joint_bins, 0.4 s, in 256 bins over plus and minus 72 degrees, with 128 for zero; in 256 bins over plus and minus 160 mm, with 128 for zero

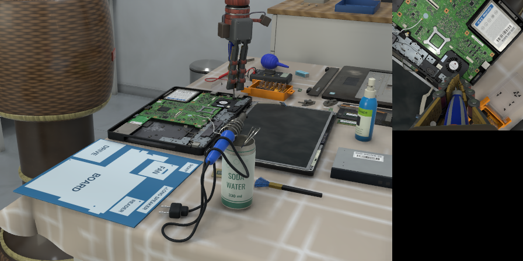R joints 19 30 40 86 0 24 143, 550 -177 66, 0 0 -100, -32 95 0, 11. Torso joints 265. Base. Camera 416 -1443 457, 2 92 -39, 100 -2 1

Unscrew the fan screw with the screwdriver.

128 128 128 128 128 128 87 3 128 128 128 128
